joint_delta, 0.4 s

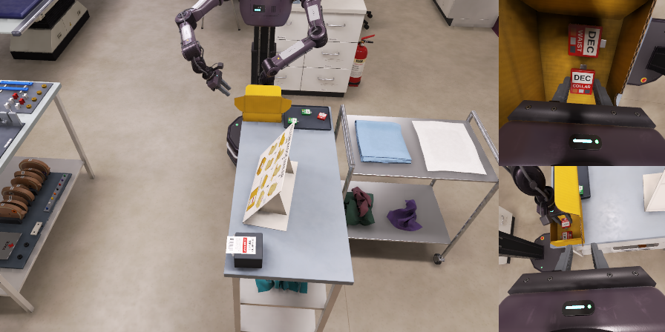R joints 67 41 -64 63 -83 20 21, 558 -175 1038, -9 64 -76, 99 0 -12, 35. L joints 69 13 -107 76 -59 -18 62, 455 13 840, 7 -5 -100, -100 -1 -7, 43. Torso joints 858. Base. Camera 2145 5 2181, -68 -3 -73, -5 100 1

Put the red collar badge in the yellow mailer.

L500500500500499500500515 B500500500
